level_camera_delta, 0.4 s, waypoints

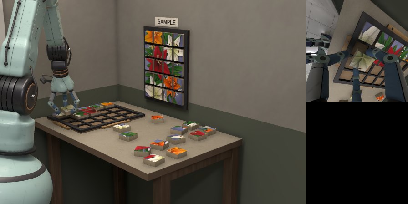R -359 479 1705, 2 98 21, 79 -14 60, 51, tips 0 -32 146, 31 15 146, -31 15 146. Base. Camera 542, 0 26 97, 100 1 0

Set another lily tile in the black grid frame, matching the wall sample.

R491508507501493500485t500500500i493500499m506499499
